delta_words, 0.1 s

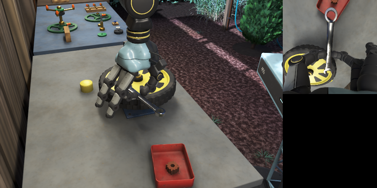R -9 412 624, 0 100 0, -81 -1 -58, 10, tips 0 -20 158, 30 113 166, 0 14 160, -30 113 166. Camera 563, 0 54 84, 100 0 0

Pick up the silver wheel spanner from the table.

R right 31 up 9 away 39 tipaway 1 ccw 4 tipright 1 close 10t500503498i500501499m500496498r500501500
